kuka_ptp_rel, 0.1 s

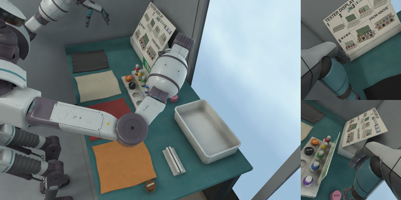R joints 102 30 -56 81 87 -80 -32, 837 -57 229, 4 -2 -100, 25 97 -1, 66, tips 21 15 153, 30 101 155, 6 102 155. L joints 30 62 29 116 66 -91 11, 584 572 239, 0 0 -100, -100 0 0, 119, tips 21 13 152, 30 -130 154, 6 -130 154. Torso joints 410. Base. Camera 347 -914 968, 29 65 -70, 93 -37 4

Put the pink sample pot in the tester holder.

R: PTP_REL {A1 -0.54, A2 -0.35, A3 -0.20, A4 -1.73, A5 -0.23, A6 0.69, A7 -1.65}
